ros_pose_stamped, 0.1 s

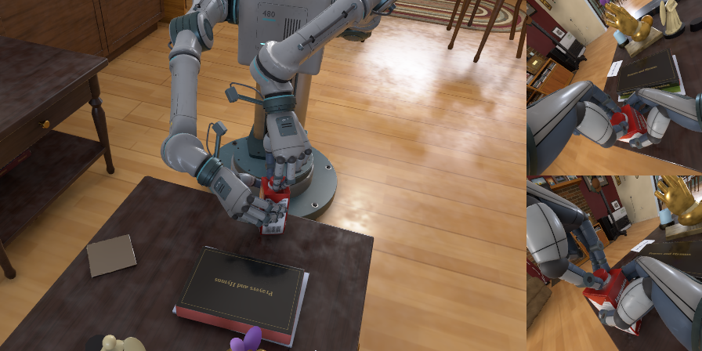R 687 90 81, -37 83 -43, 91 41 0, 49, tips 15 12 123, 21 76 123, 4 75 124, -12 75 120, -28 74 108. L 685 87 137, 0 0 -100, -87 -49 0, 17, tips 23 -30 121, 23 -63 123, 6 -61 122, -8 -29 64, -17 -31 57. Camera 1324 144 683, -76 -10 -64, -19 98 6
right_pose: {position: {x: 0.6875, y: 0.0902, z: 0.0810}, orientation: {x: -0.460, y: -0.709, z: -0.291, w: 0.448}}
right_gripper: {position: 0.0485}
right_thumb: {thumb_x: 0.0148, thumb_y: 0.0124, thumb_z: 0.1227}
right_index: {index_x: 0.0211, index_y: 0.0764, index_z: 0.1228}
right_middle: {middle_x: 0.0045, middle_y: 0.0754, middle_z: 0.1237}
right_ring: {ring_x: -0.0121, ring_y: 0.0748, ring_z: 0.1198}
right_little: {little_x: -0.0278, little_y: 0.0739, little_z: 0.1078}
left_pose: {position: {x: 0.6851, y: 0.0873, z: 0.1373}, orientation: {x: -0.863, y: 0.505, z: -0.001, w: 0.000}}
left_gripper: {position: 0.0173}
left_thumb: {thumb_x: 0.0228, thumb_y: -0.0296, thumb_z: 0.1209}
left_index: {index_x: 0.0231, index_y: -0.0629, index_z: 0.1228}
left_middle: {middle_x: 0.0055, middle_y: -0.0609, middle_z: 0.1224}
left_ring: {ring_x: -0.0075, ring_y: -0.0287, ring_z: 0.0643}
left_little: {little_x: -0.0167, little_y: -0.0312, little_z: 0.0566}

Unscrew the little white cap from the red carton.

right_pose: {position: {x: 0.6892, y: 0.0913, z: 0.0800}, orientation: {x: -0.501, y: -0.681, z: -0.317, w: 0.430}}
right_gripper: {position: 0.0335}
right_thumb: {thumb_x: 0.0136, thumb_y: 0.0318, thumb_z: 0.1186}
right_index: {index_x: 0.0205, index_y: 0.0688, index_z: 0.1224}
right_middle: {middle_x: 0.0047, middle_y: 0.0615, middle_z: 0.1197}
right_ring: {ring_x: -0.0120, ring_y: 0.0698, ring_z: 0.1186}
right_little: {little_x: -0.0277, little_y: 0.0737, little_z: 0.1080}
left_pose: {position: {x: 0.6850, y: 0.0868, z: 0.1372}, orientation: {x: -0.884, y: 0.467, z: -0.001, w: 0.000}}
left_gripper: {position: 0.0035}
left_thumb: {thumb_x: 0.0181, thumb_y: -0.0481, thumb_z: 0.1139}
left_index: {index_x: 0.0218, index_y: -0.0506, index_z: 0.1193}
left_middle: {middle_x: 0.0060, middle_y: -0.0507, middle_z: 0.1174}
left_ring: {ring_x: -0.0078, ring_y: -0.0290, ring_z: 0.0629}
left_little: {little_x: -0.0159, little_y: -0.0308, little_z: 0.0582}
